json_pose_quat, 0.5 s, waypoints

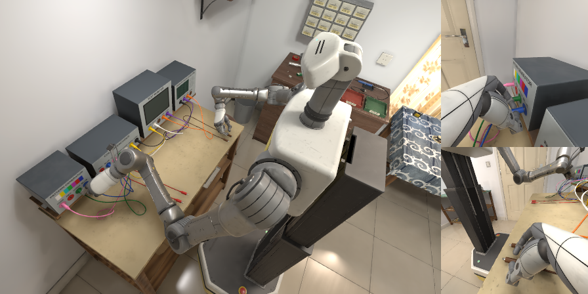R 399 -379 771, -63 -3 -78, -3 100 -1, 6, tips 17 34 122, 19 67 124, 7 47 80, -11 44 71. L 687 318 876, 60 7 -80, 3 -100 -7, 0, tips 18 -42 122, 19 -62 123, 7 -48 69, -11 -46 61. Base. Camera 97 532 1744, 22 -61 -76, -87 -48 13
{"right": {"position": [0.399, -0.379, 0.771], "rotation": [0.333, 0.011, -0.943, 0.011], "gripper": 0.006, "thumb": [0.017, 0.034, 0.122], "index": [0.019, 0.067, 0.124], "middle": [0.007, 0.047, 0.080], "ring": [-0.011, 0.044, 0.071]}, "left": {"position": [0.687, 0.318, 0.876], "rotation": [0.038, -0.948, -0.005, -0.315], "gripper": 0.000, "thumb": [0.018, -0.042, 0.122], "index": [0.019, -0.062, 0.123], "middle": [0.007, -0.048, 0.069], "ring": [-0.011, -0.046, 0.061]}, "base": [0.000, 0.000, 0.000]}

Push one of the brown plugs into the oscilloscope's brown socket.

{"right": {"position": [0.396, -0.376, 0.755], "rotation": [0.333, 0.012, -0.943, 0.010], "thumb": [0.018, 0.035, 0.122], "ring": [-0.011, 0.043, 0.071]}, "left": {"position": [0.696, 0.319, 0.876], "rotation": [0.037, -0.948, -0.005, -0.316], "thumb": [0.024, -0.078, 0.099], "index": [0.028, -0.028, 0.096], "middle": [0.007, -0.048, 0.068], "ring": [-0.011, -0.045, 0.061]}}
